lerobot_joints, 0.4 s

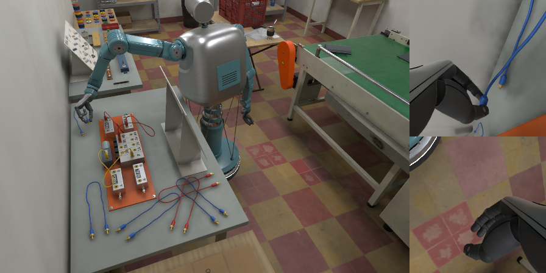R joints -11 14 0 33 -1 -18 2, -21 -416 363, -68 -22 -70, 73 -11 -67, 25, tips 15 27 124, 21 67 125, 4 67 126. L joints -6 118 -51 91 -112 62 -91, 138 770 873, -70 12 -70, -8 -99 -10, 3, tips 12 -33 124, 16 -57 125, 6 -45 64. Torso joints 229. Base. Camera -1139 1018 1795, 57 -48 -67, -63 -78 2
{"right_j1.pos": -10.8, "right_j2.pos": 14.2, "right_j3.pos": 0.1, "right_j4.pos": 33.3, "right_j5.pos": -1.1, "right_j6.pos": -17.8, "right_j7.pos": 2.1, "right_grip.pos": 26, "right_thumb_x.pos": 15.1, "right_thumb_y.pos": 26.8, "right_thumb_z.pos": 124.1, "right_index_x.pos": 21.1, "right_index_y.pos": 66.5, "right_index_z.pos": 125.2, "right_middle_x.pos": 4.2, "right_middle_y.pos": 67.2, "right_middle_z.pos": 125.6, "left_j1.pos": -6.5, "left_j2.pos": 117.7, "left_j3.pos": -51.1, "left_j4.pos": 90.6, "left_j5.pos": -111.8, "left_j6.pos": 61.6, "left_j7.pos": -90.7, "left_grip.pos": 3, "left_thumb_x.pos": 12.0, "left_thumb_y.pos": -32.7, "left_thumb_z.pos": 123.9, "left_index_x.pos": 16.3, "left_index_y.pos": -56.8, "left_index_z.pos": 125.1, "left_middle_x.pos": 6.3, "left_middle_y.pos": -45.3, "left_middle_z.pos": 64.0, "t1.pos": 229.5, "forward.pos": 0.0, "left.pos": 0.0, "turn_left.pos": 0.0}

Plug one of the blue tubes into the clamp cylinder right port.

{"right_j1.pos": -10.8, "right_j2.pos": 14.2, "right_j3.pos": 0.1, "right_j4.pos": 33.3, "right_j5.pos": -1.1, "right_j6.pos": -17.8, "right_j7.pos": 2.1, "right_grip.pos": 26, "right_thumb_x.pos": 15.2, "right_thumb_y.pos": 26.7, "right_thumb_z.pos": 124.2, "right_index_x.pos": 21.0, "right_index_y.pos": 66.7, "right_index_z.pos": 125.3, "right_middle_x.pos": 4.2, "right_middle_y.pos": 67.4, "right_middle_z.pos": 125.0, "left_j1.pos": -6.4, "left_j2.pos": 117.7, "left_j3.pos": -51.2, "left_j4.pos": 90.6, "left_j5.pos": -111.8, "left_j6.pos": 61.6, "left_j7.pos": -90.7, "left_grip.pos": 1, "left_thumb_x.pos": 13.7, "left_thumb_y.pos": -38.6, "left_thumb_z.pos": 122.0, "left_index_x.pos": 17.2, "left_index_y.pos": -51.0, "left_index_z.pos": 123.1, "left_middle_x.pos": 6.3, "left_middle_y.pos": -45.3, "left_middle_z.pos": 63.8, "t1.pos": 229.5, "forward.pos": 0.0, "left.pos": 0.0, "turn_left.pos": 0.0}
